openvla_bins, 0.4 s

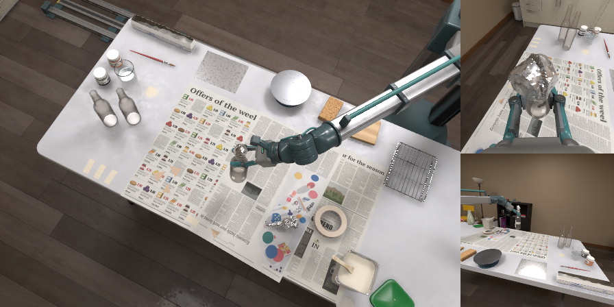R 21 13 1229, -83 11 55, 12 -93 36, 33. Base. Camera 1436, 1 -36 -93

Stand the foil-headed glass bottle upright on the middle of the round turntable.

143 104 138 128 129 130 0 128 128 128
